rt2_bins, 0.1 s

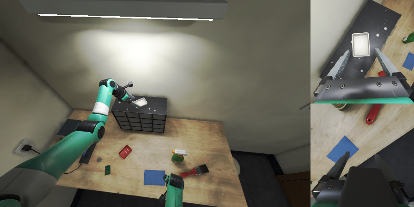R 335 24 102, 0 0 -100, 0 -100 0, 80. L 455 521 353, 50 -8 -86, -16 -99 -1, 80. Base. Camera 249 58 944, 40 48 -78, 77 -64 0

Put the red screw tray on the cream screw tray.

0 128 128 128 128 128 128 0 116 121 128 128 127 130 0 128 128 128
